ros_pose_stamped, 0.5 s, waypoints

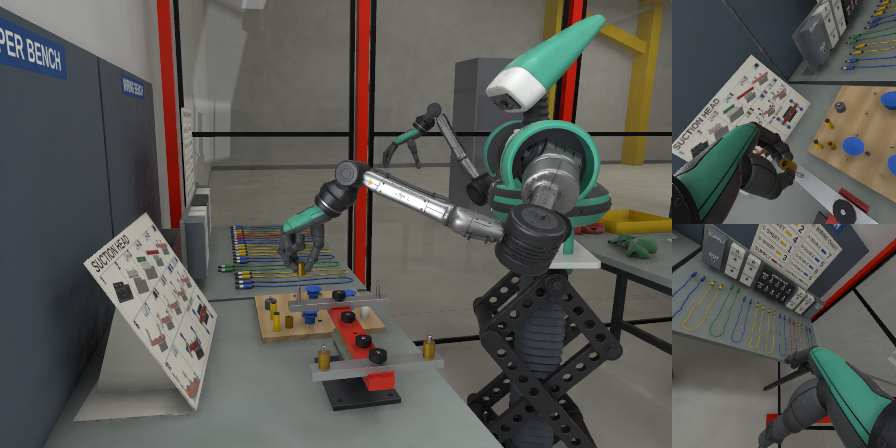R 377 -480 304, 0 0 -100, 100 0 0, 96, tips 15 -12 123, 21 106 124, 4 106 125, -13 107 122, -28 104 102. L 525 393 173, 3 0 -100, -99 12 -3, 9, tips 15 -36 123, 24 -60 125, 6 -59 125, -10 -42 56, -22 -42 51. Base. Camera 279 1348 463, 18 -96 -20, -98 -18 1
right_pose: {position: {x: 0.3766, y: -0.4804, z: 0.3039}, orientation: {x: 0.706, y: 0.709, z: 0.000, w: 0.003}}
right_gripper: {position: 0.0960}
right_thumb: {thumb_x: 0.0150, thumb_y: -0.0120, thumb_z: 0.1231}
right_index: {index_x: 0.0211, index_y: 0.1057, index_z: 0.1242}
right_middle: {middle_x: 0.0040, middle_y: 0.1063, middle_z: 0.1253}
right_ring: {ring_x: -0.0125, ring_y: 0.1067, ring_z: 0.1216}
right_little: {little_x: -0.0281, little_y: 0.1044, little_z: 0.1022}
left_pose: {position: {x: 0.5252, y: 0.3929, z: 0.1727}, orientation: {x: -0.664, y: 0.748, z: -0.011, w: 0.009}}
left_gripper: {position: 0.0088}
left_thumb: {thumb_x: 0.0153, thumb_y: -0.0357, thumb_z: 0.1233}
left_index: {index_x: 0.0236, index_y: -0.0602, index_z: 0.1252}
left_middle: {middle_x: 0.0061, middle_y: -0.0588, middle_z: 0.1246}
left_ring: {ring_x: -0.0101, ring_y: -0.0420, ring_z: 0.0562}
left_little: {little_x: -0.0217, little_y: -0.0416, little_z: 0.0513}
base: {forward: 0.0000, left: 0.0000, turn_left: 0.000}

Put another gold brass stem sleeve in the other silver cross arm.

right_pose: {position: {x: 0.3766, y: -0.4806, z: 0.3039}, orientation: {x: 0.706, y: 0.709, z: -0.001, w: 0.003}}
right_thumb: {thumb_x: 0.0149, thumb_y: -0.0120, thumb_z: 0.1231}
left_pose: {position: {x: 0.5304, y: 0.4076, z: 0.1623}, orientation: {x: -0.664, y: 0.747, z: -0.010, w: 0.011}}
left_gripper: {position: 0.0000}
left_thumb: {thumb_x: 0.0166, thumb_y: -0.0469, thumb_z: 0.1194}
left_index: {index_x: 0.0227, index_y: -0.0537, index_z: 0.1232}
left_middle: {middle_x: 0.0059, middle_y: -0.0538, middle_z: 0.1225}
left_ring: {ring_x: -0.0105, ring_y: -0.0418, ring_z: 0.0565}
left_little: {little_x: -0.0210, little_y: -0.0408, little_z: 0.0520}
base: {forward: -0.0002, left: 0.0001, turn_left: 0.000}
